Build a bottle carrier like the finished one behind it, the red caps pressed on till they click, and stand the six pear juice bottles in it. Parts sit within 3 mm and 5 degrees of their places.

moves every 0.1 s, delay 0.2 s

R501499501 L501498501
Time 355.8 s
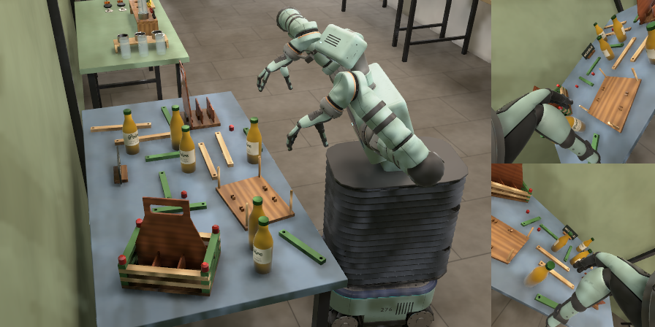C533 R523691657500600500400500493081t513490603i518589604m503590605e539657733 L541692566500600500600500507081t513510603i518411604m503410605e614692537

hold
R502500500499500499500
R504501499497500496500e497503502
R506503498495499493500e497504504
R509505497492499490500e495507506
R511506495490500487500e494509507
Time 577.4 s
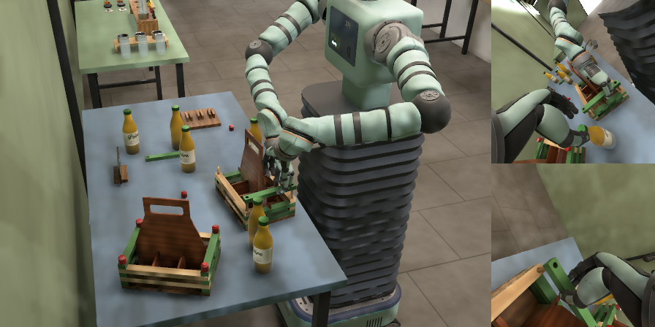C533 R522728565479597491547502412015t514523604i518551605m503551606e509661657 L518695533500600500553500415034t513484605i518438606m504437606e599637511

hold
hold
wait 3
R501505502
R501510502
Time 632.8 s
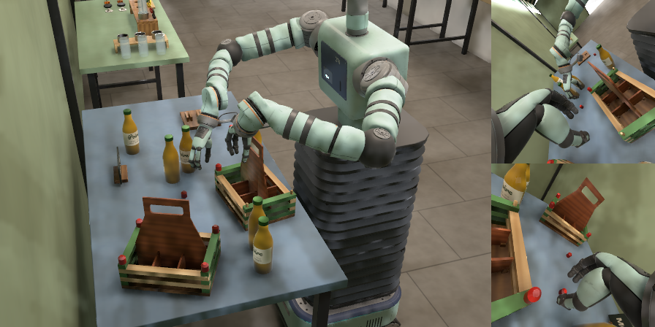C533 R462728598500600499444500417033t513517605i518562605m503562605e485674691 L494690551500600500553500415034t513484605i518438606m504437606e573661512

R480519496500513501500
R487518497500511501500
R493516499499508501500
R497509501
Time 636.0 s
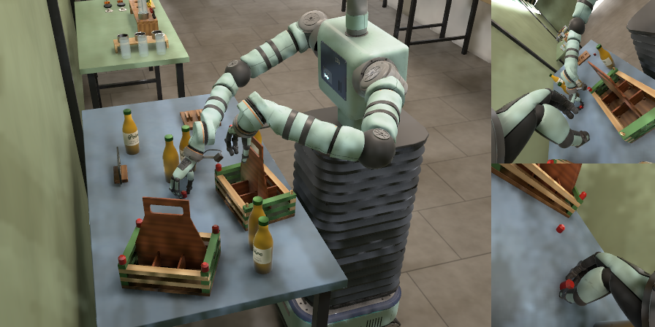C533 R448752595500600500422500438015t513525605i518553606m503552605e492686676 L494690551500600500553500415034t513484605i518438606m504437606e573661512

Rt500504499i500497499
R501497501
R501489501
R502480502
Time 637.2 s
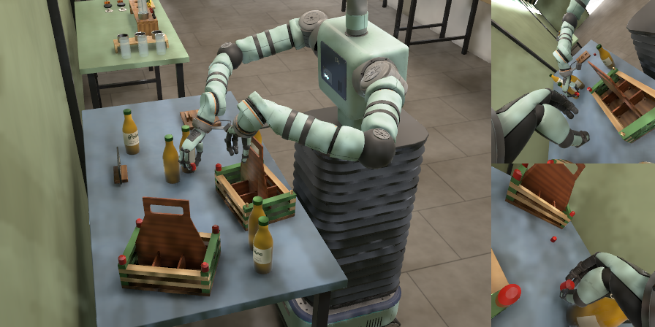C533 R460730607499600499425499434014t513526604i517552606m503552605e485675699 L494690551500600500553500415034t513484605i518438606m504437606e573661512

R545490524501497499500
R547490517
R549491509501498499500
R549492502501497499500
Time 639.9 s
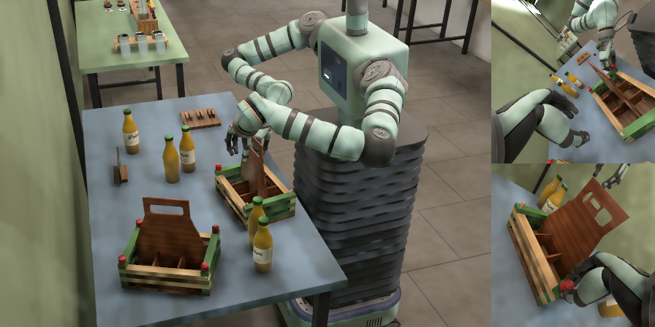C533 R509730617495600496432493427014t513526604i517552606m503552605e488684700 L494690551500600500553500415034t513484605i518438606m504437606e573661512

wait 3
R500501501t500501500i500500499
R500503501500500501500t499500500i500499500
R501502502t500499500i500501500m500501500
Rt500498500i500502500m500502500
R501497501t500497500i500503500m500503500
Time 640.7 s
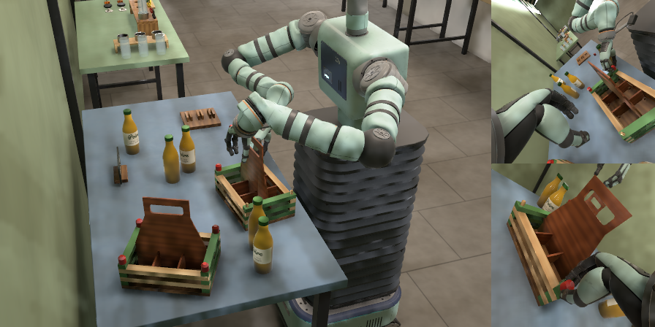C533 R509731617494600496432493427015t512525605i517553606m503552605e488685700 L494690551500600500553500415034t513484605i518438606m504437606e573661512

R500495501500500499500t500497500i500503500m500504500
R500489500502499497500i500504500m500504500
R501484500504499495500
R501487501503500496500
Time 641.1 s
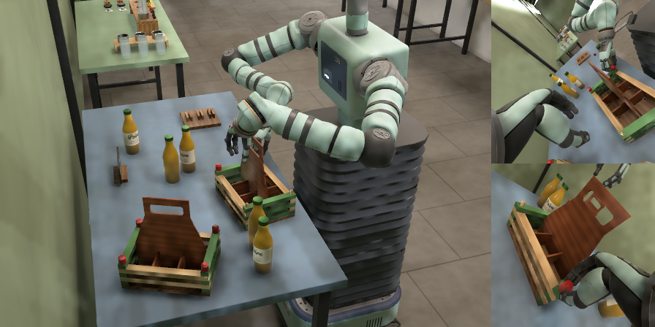C533 R509730617496600496432494426021t512522605i517556606m503556605e488684701 L494690551500600500553500415034t513484605i518438606m504437606e573661512

hold
hold
Ri500499500
Rt500504500i500496500m500497500
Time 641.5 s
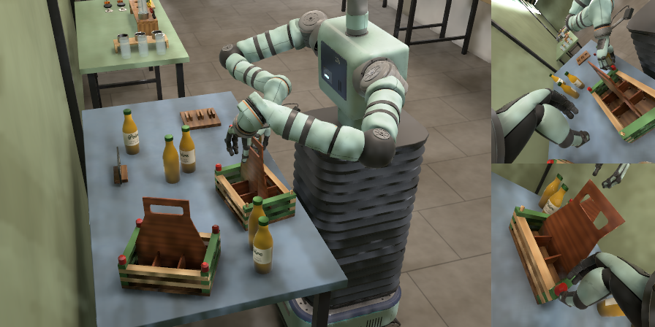C533 R509727617500600500433500426024t512522604i518558606m503558605e487680699 L494690551500600500553500415034t513484605i518438606m504437606e573661512

Rt500506500i500494500m500495500
R501498501i500494500m500495500
Rt500505500i500493500m500495500
Rt500504500i500493500m500495500
R501500501t500504500i500493500m500495500
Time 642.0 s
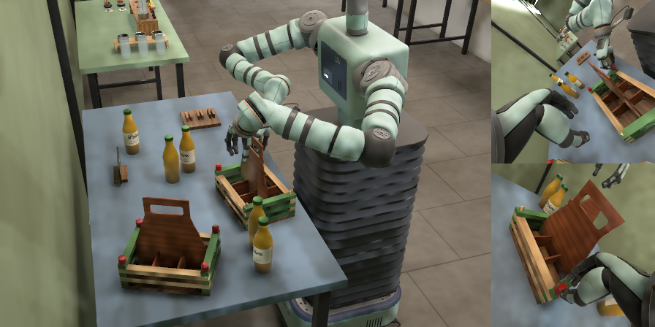C533 R509726617500600500433500426014t512527605i517552606m503553605e487680699 L494690551500600500553500415034t513484605i518438606m504437606e573661512

Rt500505500i500493500m500495500
R501501501t500505500i500494499m500495500
R501502501t500505500m500495500
R500506501t500503500m500499500
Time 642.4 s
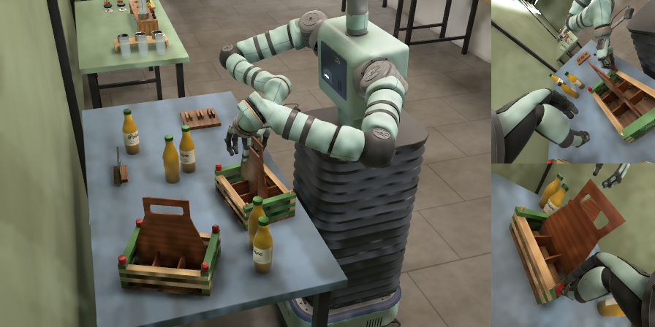C533 R510727617500600500433500426002t512532605i518545606m503547605e487680699 L494690551500600500553500415034t513484605i518438606m504437606e573661512

R501509502t501507497i500494498m500498498
R502512502m500499499
R501514502
R501514502
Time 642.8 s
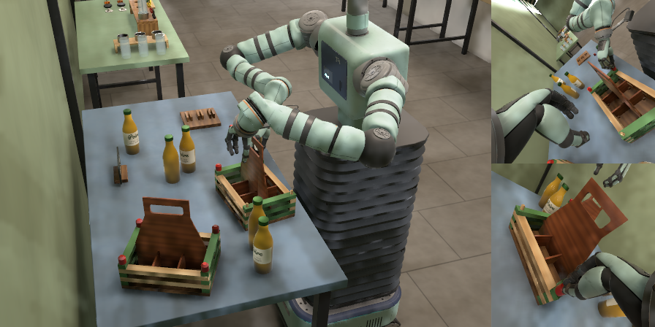C533 R509728617499600499433499426000t512534605i518543606m503545604e487681699 L494690551499600500553500415034t513484605i518438606m504437606e573661512

hold
hold
hold
R501504503t501506498i499496498 L492498502500497500500m500501500
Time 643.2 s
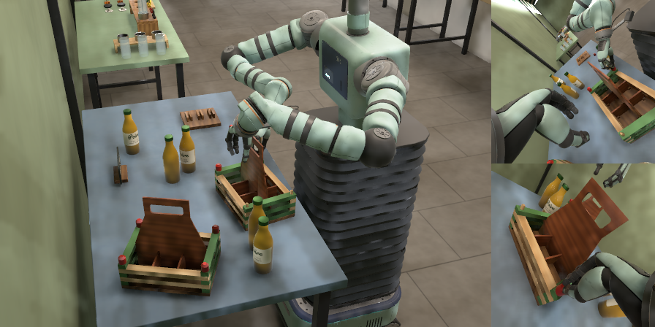C533 R509728617499600499433499426000t512533604i519542605m503545604e487682699 L494690552500600500553500415034t513484605i518438606m504437606e572661512

R500495504501499499500t501501500i499501500m500503501e497492501 L484498503500494500500
R491485509500497499500t500490501i500511501m500509501 L475505504500490500500
R480478517500495500500t500483501i500517500m500515500 L469514507499487500500
R470484525500494500500t500484501i500517500m500514501 L464521508499485501500
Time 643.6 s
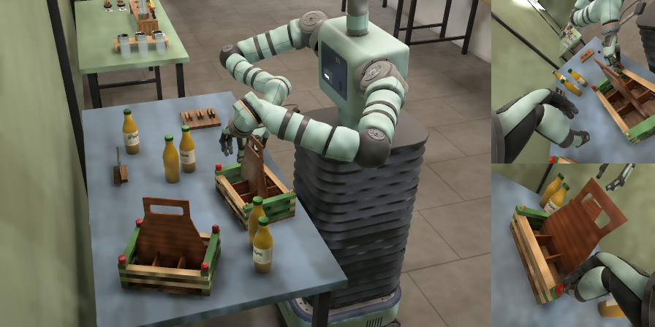C533 R509727617500600500434500425000t512534604i518543606m503546605e487680700 L489691552500600501559501419034t513484605i518438606m504438606e570662513

R462494530500492500500i499512499 L462526508500484501500
R458501532500491500500t500495500 L460528507500483501500
R458504533500492500500 L460529506499483501500
R461505536500492500500 L461531506499483501500
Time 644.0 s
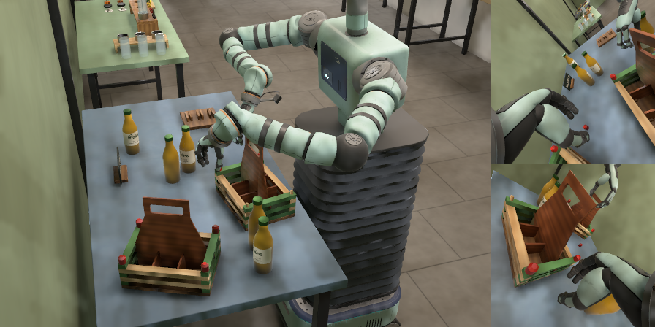C533 R494722628500600500442500419031t512518605i518561605m503561606e486671716 L472701554501600501575500434034t513484605i518438606m504438606e559667517

R465505538500491500500 L462531506499483501500
R470505542500491501500 L464533506499483501500
R476506546500492501500 L467535505499483501500
R485506549500492500500 L473535504499484501500
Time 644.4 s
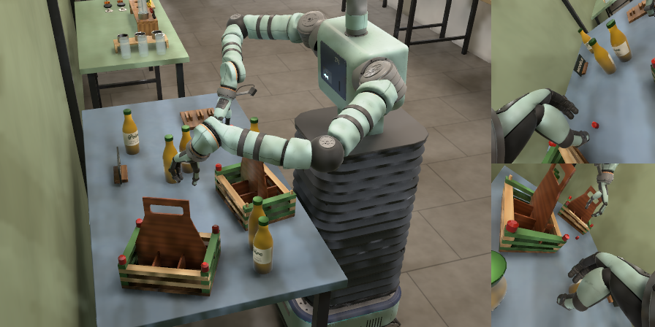C533 R477725644501600500453500412033t512517605i517562605m503562606e493665735 L455715557501600500589499455034t512484605i518438606m504438606e547674527

R494506551500491500500 L479534504500486501500
R503506552500491500500 L486533502500487501500
R511505551500491500500 L491530501499489501500
R516505549501491500500 L496526500499491501500
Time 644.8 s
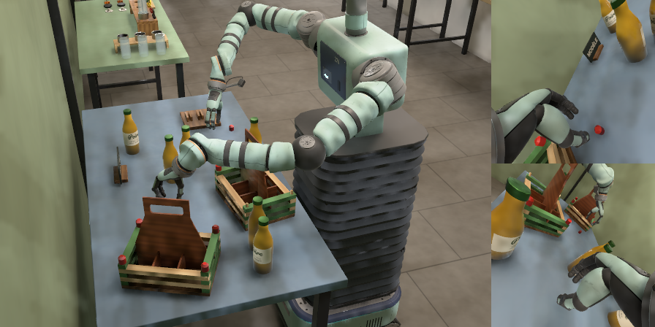C533 R471728666500600499464500407033t512517605i517562605m503562606e503657750 L443731559501600501597499476034t512484605i518438606m504438606e538680538

R519506548501491500500 L499520500500494501500
R519508544501491500500 L500511500500497501500
R518511540501492500500
R515514532500493500500
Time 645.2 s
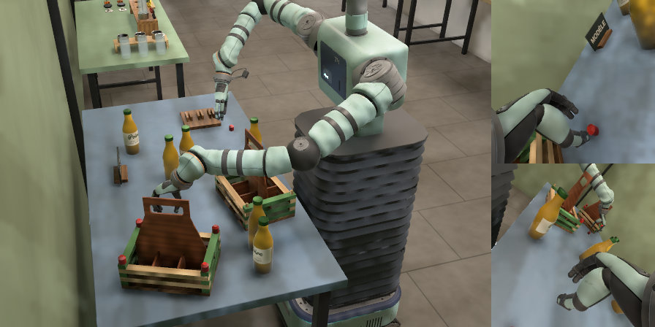C533 R478731688500600500476500403033t512517605i517562605m503562606e517650761 L441742559500600500599500488034t512484605i518438606m504438606e536685544

R512517525500494500500 L502499500
R507519516501495500500
R505518508501495500500
R503510503
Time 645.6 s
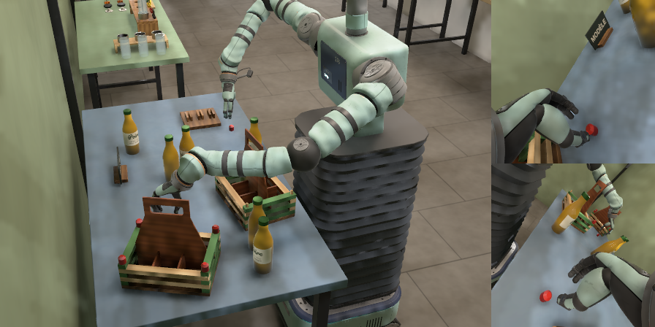C533 R483738702500600500485500401033t512517605i517562605m503562606e524648765 L441742559500600500599500488034t512484605i518438606m504438606e536685544

hold
R501499500500500500500
hold
R501498499
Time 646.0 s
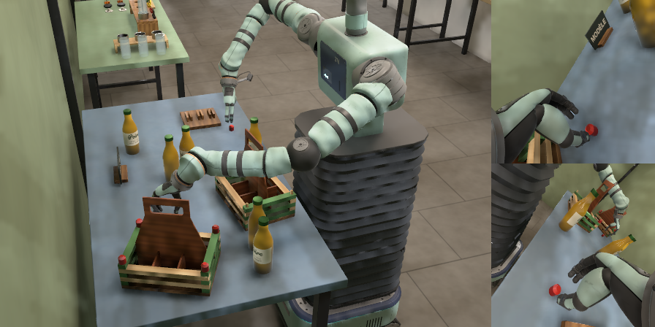C533 R484742703500600500489500401033t512517605i517562605m503562606e524651765 L441742559500600500599500488034t512484605i518438606m504438606e536685544

hold
hold
R502498499 L501498499
R502498498
L501499499
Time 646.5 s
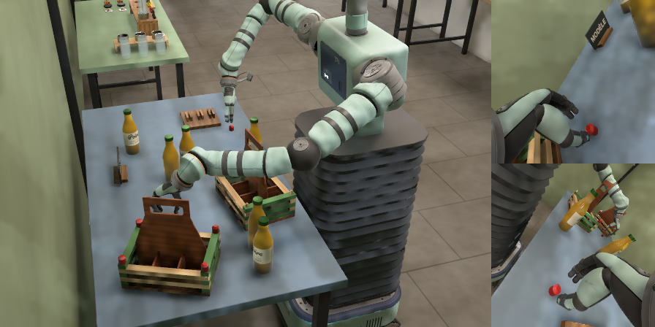C533 R484742703500600500489500401033t512517605i517562605m503562606e524651765 L441742559500600500599500488034t512484605i518438606m504438606e536685544

hold
hold
hold
hold
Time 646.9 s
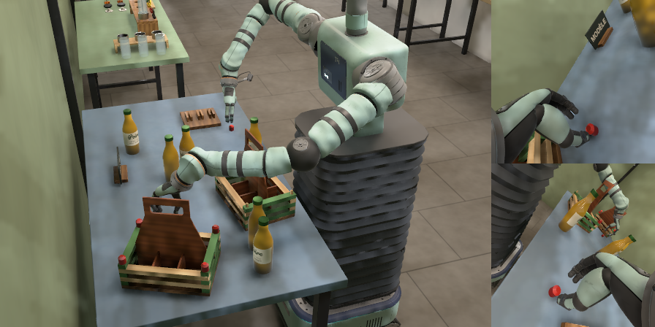C533 R484742703500600500489500401033t512517605i517562605m503562606e523651765 L441742559500600500599500488034t512484605i518438606m504438606e536685544

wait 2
L503506499
L504513498
L503517498
L502516499
L501512500
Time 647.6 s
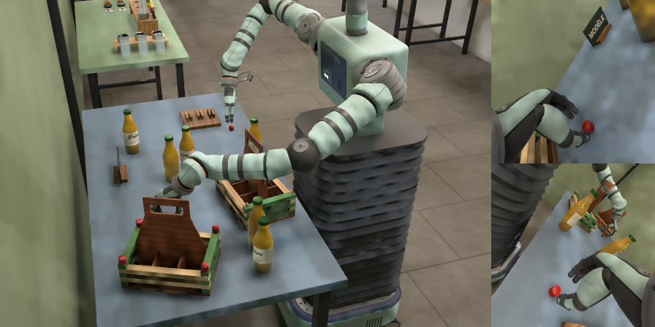C533 R484742703500600500489500401033t512517605i517562605m503562606e523651765 L442746558500600500599500488034t512484605i518438606m504438606e536687545

L501508500500499500500
L502503500
hold
hold
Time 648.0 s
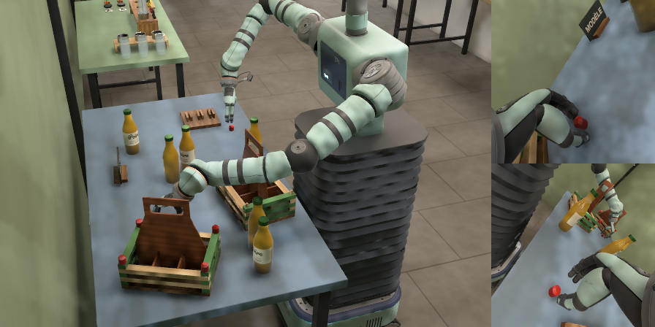C533 R484742703500600500489500401033t512517605i517562605m503562606e523651765 L442752558500600500599500489034t512484605i518438606m504438606e535689548

hold
Lt501491500i501504500m499505500
hold
Lt501491500i500504500m500505500
Li500504500m500506500
Li500504500
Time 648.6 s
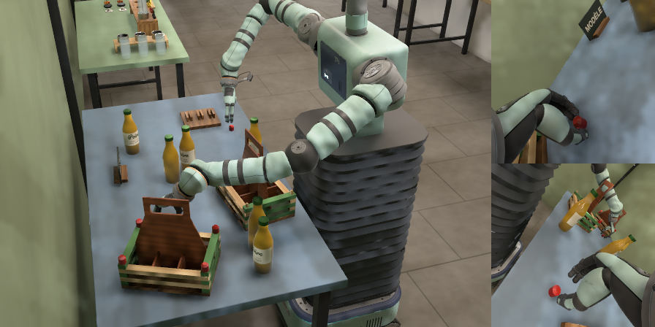C533 R484742703500600500489500401033t512517605i517562605m503562606e523651765 L442752558500600500599500489025t513479605i518440606m503441606e535689548

Li500505500
hold
hold
Li499504499
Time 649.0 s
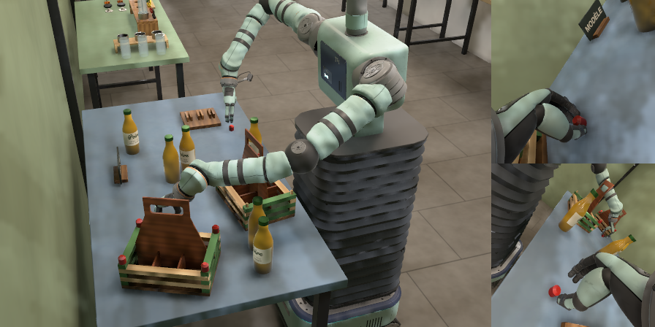C533 R484742703500600500489500401033t512517605i517562605m503562606e523651765 L442752558500600500599500489016t514474605i518445606m503447606e535689548

Lt500498499i499505499
Lt500497498i499506498
Li499506498
L501497500t500495498
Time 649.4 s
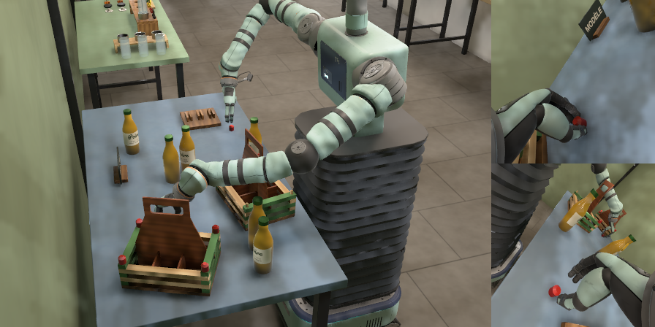C533 R484742703500600500489500401033t512517605i517562605m503562606e523651765 L442752558500600500599500489015t514475605i517448605m503447606e535689548

L502490500t500493499i500504499
L503481499
L507470499500499500500
L513462499500498500500
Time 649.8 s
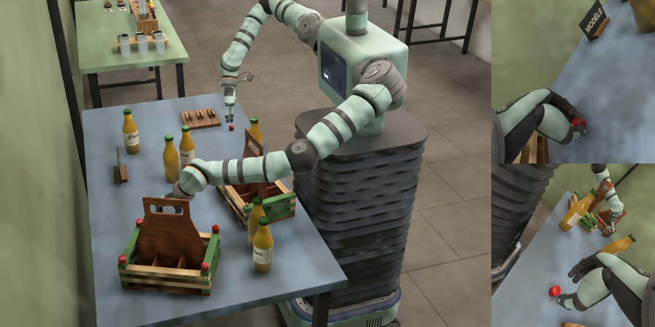C533 R484742703500600500489500401033t512517605i517562605m503562606e523651765 L442750558500600500599500489014t513475604i517449605m503447606e535689547

L522459498501497500500e517484470
L530460497501497500500e522483467
L537464497500498500500
L541467497500498499500
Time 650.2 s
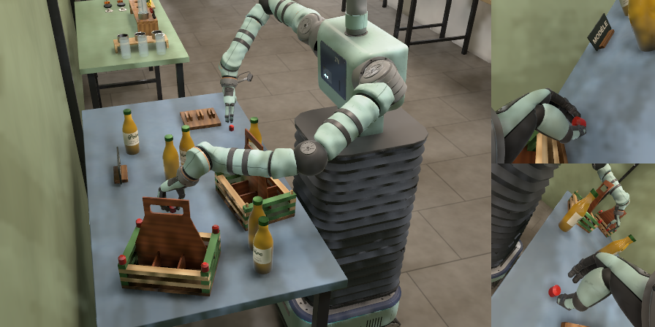C533 R484742703500600500489500401033t512517605i517562605m503562606e523651765 L447736558500600500600500492014t513474604i517448605m503447606e541684537

L543470497501497499500
L545473497501497499500
L546475497501497499500
L547478497501497499500
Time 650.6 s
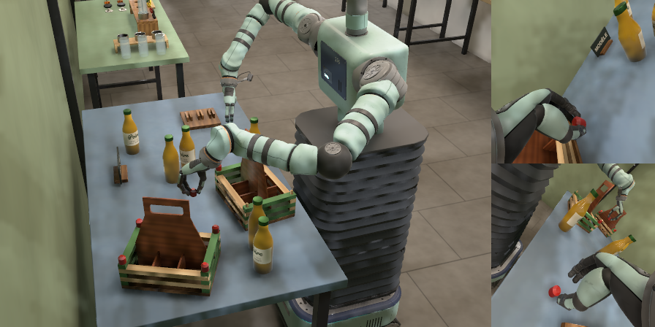C533 R484742703500600500489500401033t512517605i517562605m503562606e523651765 L463722557499600499600501496014t512474604i517448605m503447606e554677523

L548483496
L547490496500498499500
L541503497501497499500
L533515498501498499500
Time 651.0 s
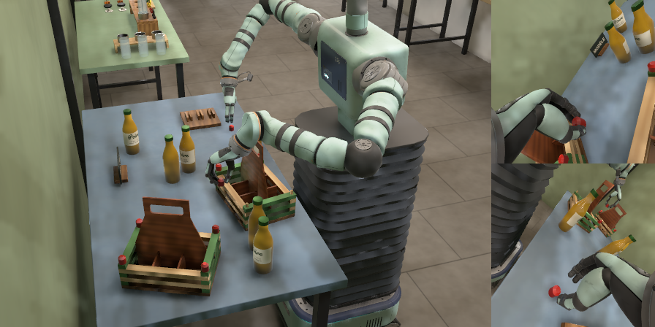C533 R484742703500600500489500401033t512517605i517562605m503562606e523651765 L483713555499600500600501500014t512474604i517448605m503447606e569669514

L522522499500498499500
L512525499
L505523499500499499500
L502518500
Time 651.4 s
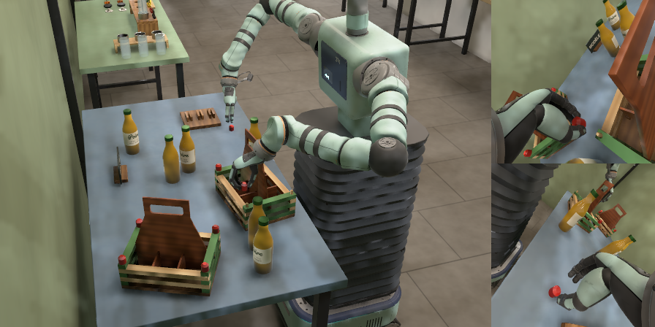C533 R484742703500600500489500401033t512517605i517562605m503562606e523651765 L498718555500600500600500503014t512474604i517448605m503447606e580668511

L502509500500499500500
hold
hold
hold
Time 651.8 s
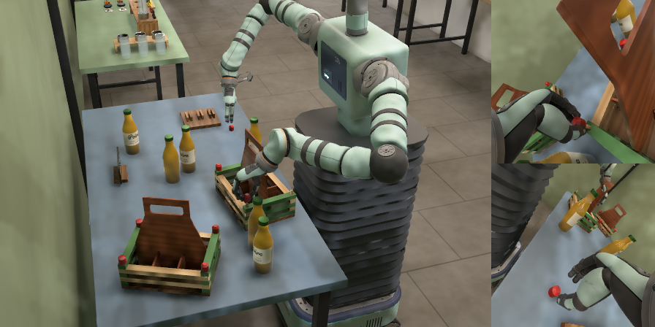C533 R484742703500600500489500401033t512517605i517562605m503562606e523651765 L499726554500600500600500505014t512474604i517448605m503447606e582672511

hold
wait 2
L500501500501500499500
L499504500501500497500
L499507500
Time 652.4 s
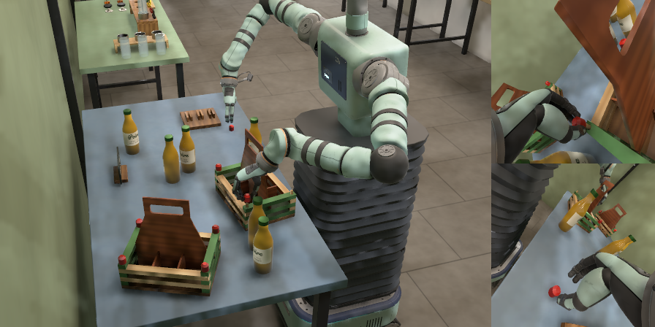C533 R484742703500600500489500401033t512517605i517562605m503562606e523651765 L499726554500600500600500505014t512474604i517448605m503447606e582672511

L500509500500500499500
hold
L502501500t500501500i500498500m501501499
Li501496501m501502498
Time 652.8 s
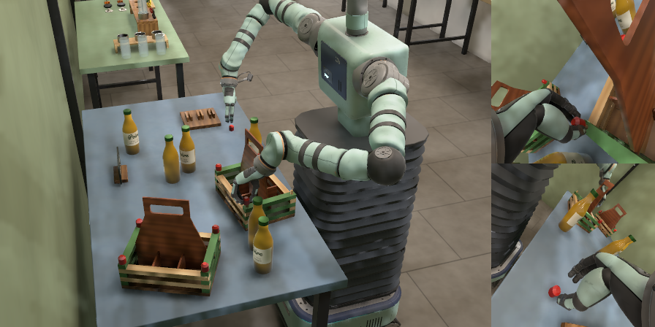C533 R484742703500600500489500401033t512517605i517562605m503562606e523651765 L498729554503600501600497505013t513473604i517449605m503447606e580674512

Li501495501
Lt499500501i501497501m500503498
Li500501500m500503499
Lt500497501
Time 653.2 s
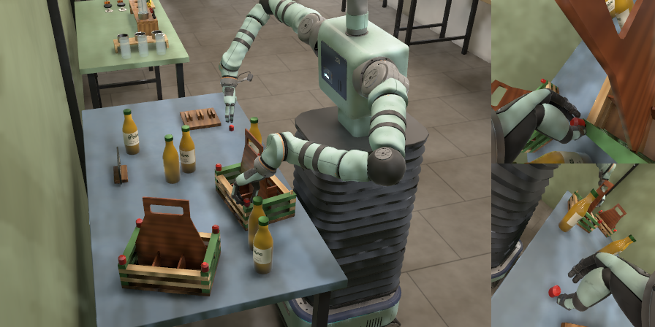C533 R484742703500600500489500401033t512517605i517562605m503562606e523651765 L499730554503600501600496505015t513475604i518446606m504448605e580674512

hold
hold
hold
hold
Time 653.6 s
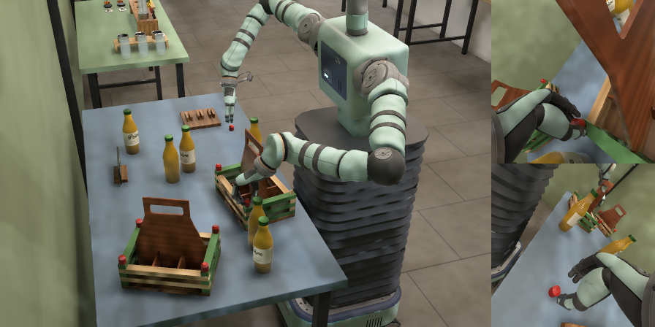C533 R484742703500600500489500401033t512517605i517562605m503562606e523651765 L498730554503600501600496505015t513475606i518447606m504449604e580674512

hold
hold
hold
L501501501t500500499m500500501
L501503501t500500499m500501500
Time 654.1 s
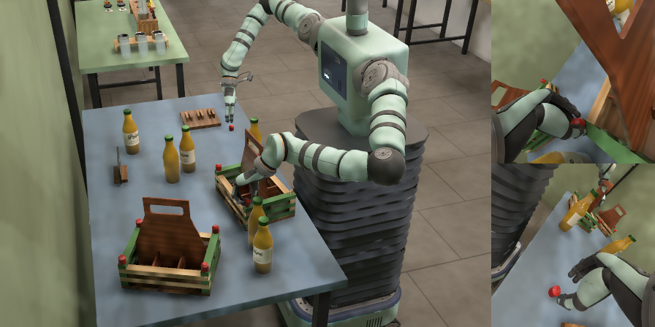C533 R484742703500600500489500401033t512517605i517562605m503562606e523651765 L499730554503600501600496505014t513475606i518447606m504448605e580674512

L501502501t500501500i500499500m500499500
Lt500502500i500498500m500498499
L501498500t500503500i500497500m500497499
L501495500t500503500i500496500m500497500
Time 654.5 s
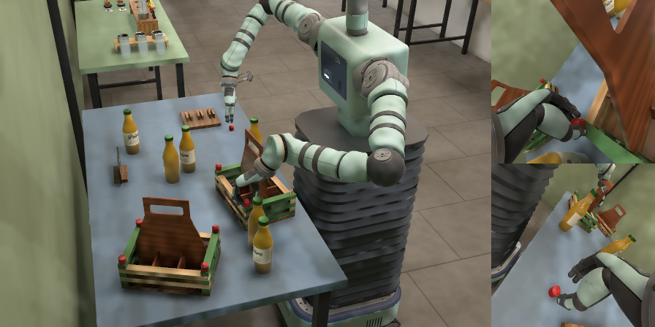C533 R484742703500600500489500401033t512517605i517562605m503562606e523651765 L498731555503600501600496505015t513475606i518447606m504448605e580675512

L501489499500500502500t500506500i500495500m500494501
L502484498499500504500t500503499i500498500m500496501
L502488499t500501499m500499501
hold
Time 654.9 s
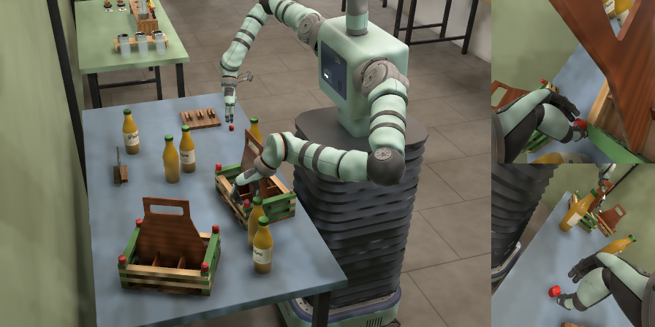C533 R484742703500600500489500401033t512517605i517562605m503562606e523651765 L498729555502600501600498505023t513479606i518443606m504444605e581674512

Lm500501500
Lt500499500
Lt500496500i500504500m500504500
Lt500494500i500506500m500505500
L501498500t500494500i500506500m500505500
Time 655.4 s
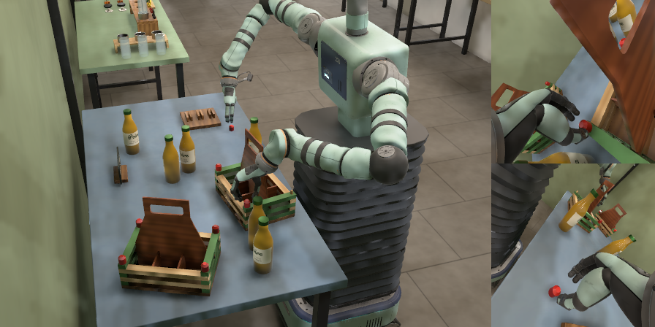C533 R484742703500600500489500401033t512517605i517562605m503562606e523651765 L499727554500600500600500505025t513480605i518442606m504443605e581673511

Lt500495500i500507500m500506500
Lt500495500i500507500m500506500
L501500500t500495500i500507500m500506500
Lt500495500i500507500m500506500
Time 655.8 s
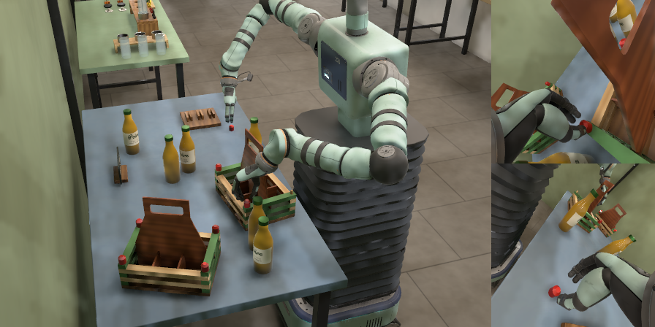C533 R484742703500600500489500401033t512517605i517562605m503562606e523651765 L498726554500600500600500505013t513474605i518449606m504448606e581673511

L501501500t500495499i500506499m500506499
L501502500t500494499
L501506500t500498499m500501499
L502509500t500494498i499505498m500502499
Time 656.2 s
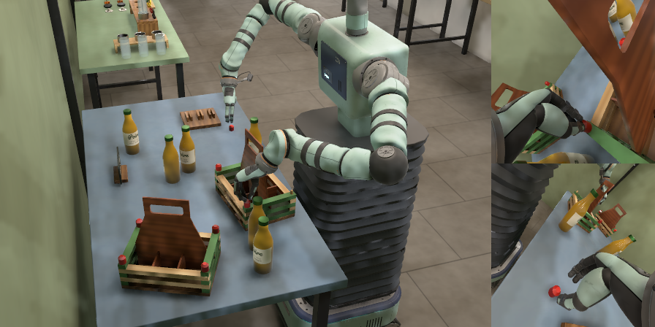C533 R484742703500600500489500401033t512517605i517562605m503562606e523651765 L498727554500600500600500505000t513468605i518457606m504456606e581673512

L502512500
L502514500
L502515500
hold
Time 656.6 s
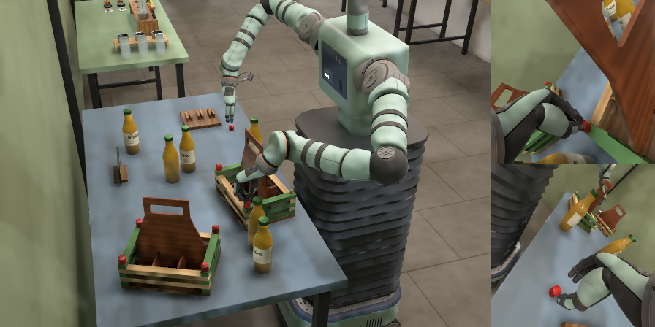C533 R484742703500600500489500401033t512517605i517562605m503562606e523651765 L498728554499600499600501505000t513466604i518458605m503456604e581674512

hold
R498506497 L502507500t501496499i500502499m500501500
R498514497 L502500500t500504500i500493501m500493501
R499517498e492510496 L502494500t500513501i501486501m500486501
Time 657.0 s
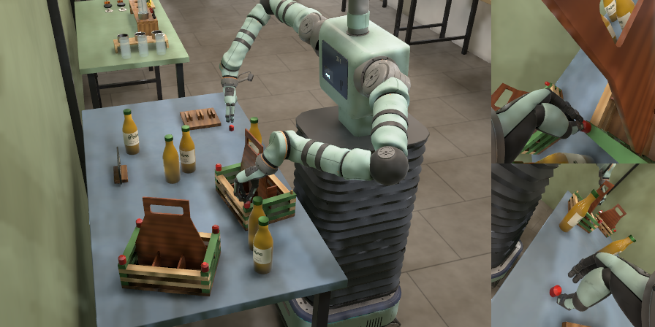C533 R484743703500600500489500401033t512517605i517562605m503562606e523651765 L498728554499600499600501505000t513466604i518458605m503456604e581674512

R501516499e494509497 L502488500t500516501i500485501m500488501
R502512500 L502489500i500487499m500489500
R502507501 Li499492499
R502503501
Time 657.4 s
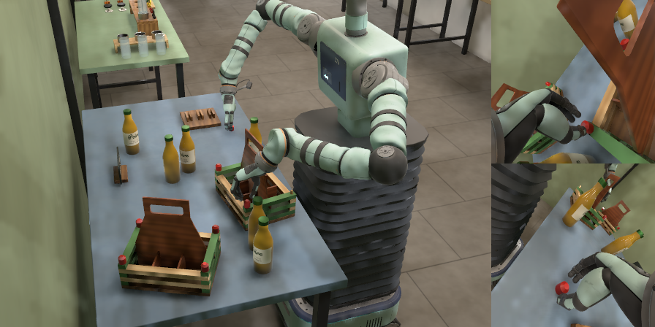C533 R484751702500600500489500401033t512517605i517562605m503562606e520657764 L498725554500600500600500505023t513479605i518444606m503443605e581672511

L501499500
hold
hold
hold
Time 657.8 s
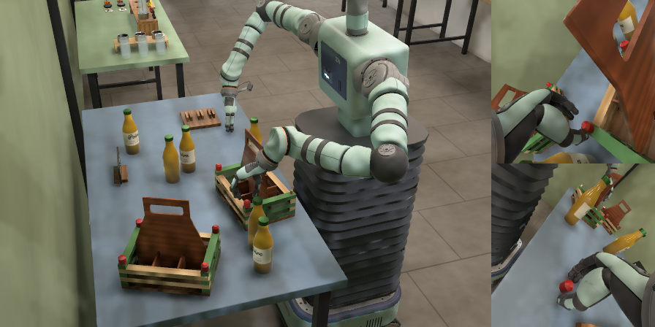C533 R484752702500600500489500401033t512517605i517562605m503562606e520658764 L499725554500600500600500505030t513482605i518439605m503440605e581672511

R501499500
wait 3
R501499501t501509500i501496501m500495500
hold
R501499500t501508500m500495500
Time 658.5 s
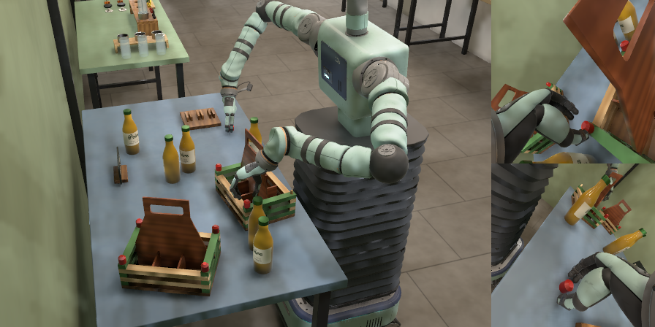C533 R484752702500600500489500401033t512517605i517562605m503562606e520658764 L499725554500600500600500505030t513482605i517439605m503440605e581672511

Ri500494500m500494500
Ri500494499m500495499
Ri499494499
hold
